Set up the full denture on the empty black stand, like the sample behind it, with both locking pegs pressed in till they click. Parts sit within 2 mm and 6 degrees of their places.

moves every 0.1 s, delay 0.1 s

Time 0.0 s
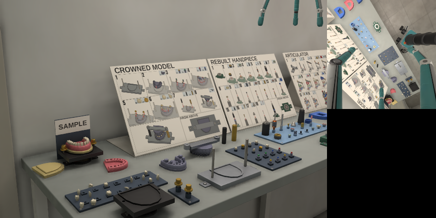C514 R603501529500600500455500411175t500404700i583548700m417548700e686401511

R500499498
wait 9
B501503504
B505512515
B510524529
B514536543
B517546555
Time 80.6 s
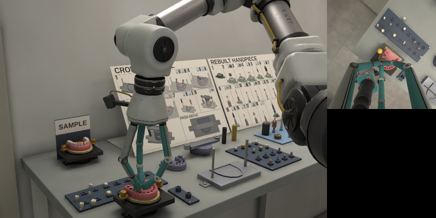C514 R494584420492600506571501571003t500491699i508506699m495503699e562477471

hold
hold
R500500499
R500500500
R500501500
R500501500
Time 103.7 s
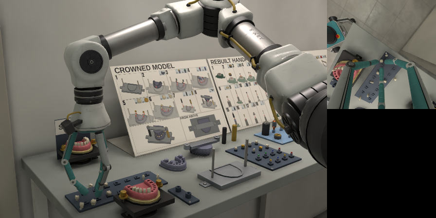C514 R466593431501600500435501576022t500483700i515509700m485509700e539495475

hold
R502503499
R502507500
R502511500
R501511499
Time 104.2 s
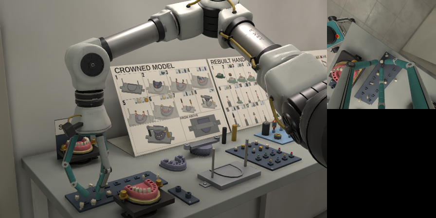C514 R466595431501600500435501576022t500483700i515509700m485509700e539495476

R501509499
R501506499501500501500
hold
hold
R501499499500500500500
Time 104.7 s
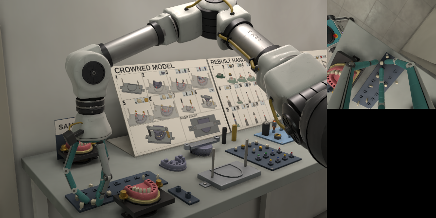C514 R466598431500600500435500576022t500483700i515509700m485509700e538496476

hold
hold
Rt500504500i497498500m503498500
Rt500506500i496497500m505497500
Rt500506500i496497500
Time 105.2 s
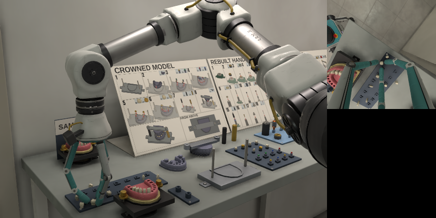C514 R466598431500600500435500576018t500485700i513508700m487508700e538496476

Rt500506500i495497500m505497500
Rt500506500i495497500m505497500
Rt500500499i499500500m505497500
Ri500500499m505497500
Rt500506498i495497498m503498499
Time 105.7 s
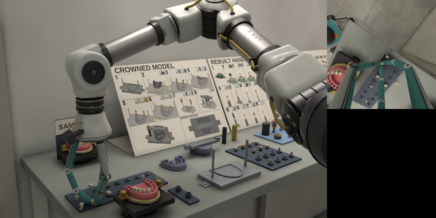C514 R466598431500600500435500576008t500489700i511507700m494503700e538496476

Rt500509498i493496498m503499498
hold
Rt500505499m503498498
Ri493495498
hold
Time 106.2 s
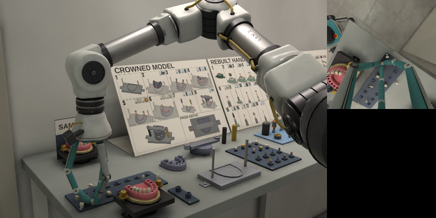C514 R466598431500600500435500576006t500491700i511507700m495504699e538496476

hold
R501496499
R501491499
R501478499
R501466499500499500500
R504461498500495500500
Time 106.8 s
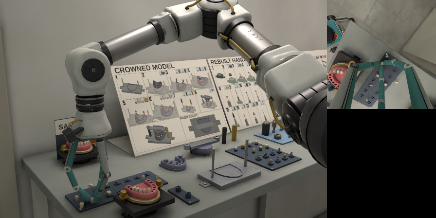C514 R466596431500600500435500576006t500491700i511507700m494504699e539495476

R509463497500489500500
R518471496500478500500
R526479494500467500500
R534488493499456499500
R539494492499449499500
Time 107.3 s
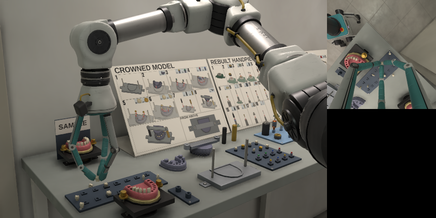C514 R471582430500600500420500560006t500491700i511507700m494504699e546494478

R541498491499447499500
R539501491499450500500
R529506493499464500500
R517510495500479499500
R507509497
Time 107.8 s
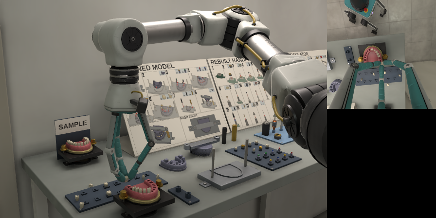C514 R486582427500600498400500495006t500491700i511507700m494504699e554506485

hold
hold
hold
Ri494494497m503499499
hold
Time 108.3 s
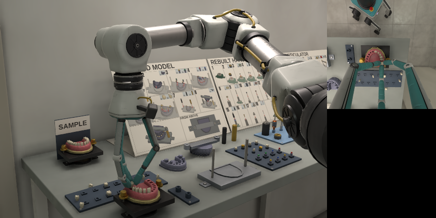C514 R488584426501600499401501487006t500491700i511507700m494504699e554506486

hold
R501500498
R501501498500501500500
hold
R502501499
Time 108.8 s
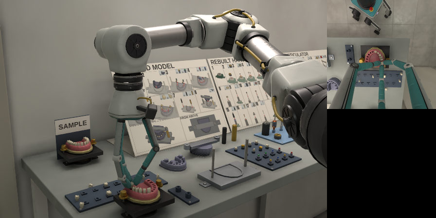C514 R488585426502600499401501488006t500491700i511507700m495504699e554506486

R502502499
R501502499
R501502499
R501501499
hold
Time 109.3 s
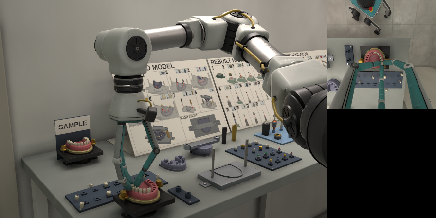C514 R488586426502600499401501488006t500491700i511507700m495504699e553507486

R501499499500500501500
hold
hold
hold
hold
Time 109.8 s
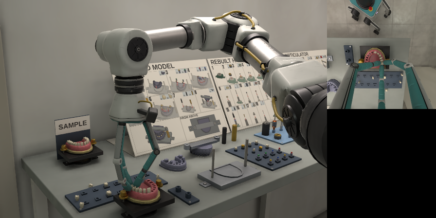C514 R488586426501600498401501488006t500491700i511507700m495504699e554508486

Rt500503500i497497499m501499500
Rt500501500i500500501m501500500
Rt500499500i501500500m499501500
Rt500498499i501501499m498501500
Rt500497499i502501499m497501500
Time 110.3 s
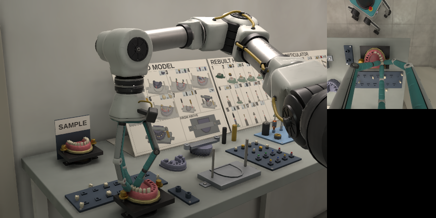C514 R488586426501600498401501488008t500491701i512508701m494504699e554507486

Rt500497500i502501500m497502500
R501499499t500493500i505502500m491505500
Rt500495500i502501500m492504500
Rm495502500
hold
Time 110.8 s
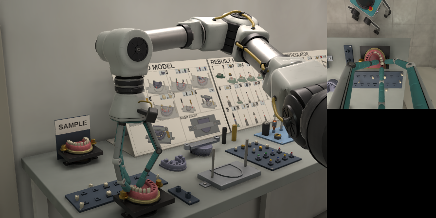C514 R488586426501600498401501488021t500483700i516509700m486509699e554508486

hold
Ri500500499
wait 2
R501489499t500502499i499500500m501499500
R501480499t500504499i496498499m504498499
R501480499t500502500i499500500m501499500
Rt500501500i499499500m502499500
Rt500502499i497498499m503498499
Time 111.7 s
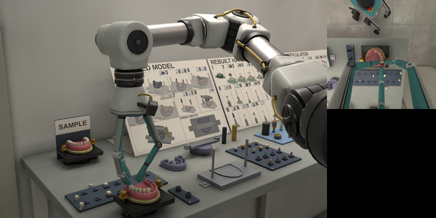C514 R488582426501600498401500488017t500486699i513508698m487507699e554506486

Rt500501500i500500501m501500500
Rt500502499i498499499m502499499
Rt500498501i501501501m498501501
Re502495498
Re506482494
R501498498e508468488
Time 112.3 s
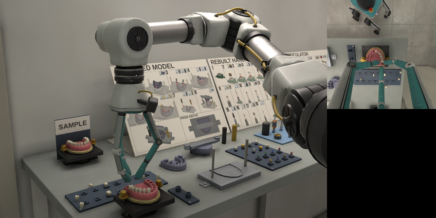C514 R488581426501600498401501488016t500486699i513508699m488507699e555505485

Re509460483
R501498499500500500500e509456479
Re509455475
Re508455472
Re507456469
